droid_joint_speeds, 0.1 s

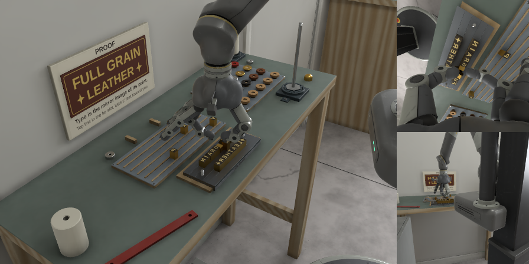R joints -16 20 -9 120 -7 46 -11, 510 59 61, 0 0 -100, 100 3 0, 14, tips 0 -20 158, 30 124 157, 0 17 160, -30 125 157. Torso joints 803. Base. Camera 333 833 631, 23 -79 -57, -97 -26 -3

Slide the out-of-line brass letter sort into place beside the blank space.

[-0.53, 0.00, -0.61, 0.03, 0.24, 0.05, 1.37, 0.91, 0.000, 0.000, 0.000, 0.000, 0.000, 0.000, 0.000, 0.000, 0.000, 0.000, 0.000, 0.000, -0.009, 0.000, 0.000, 0.00]
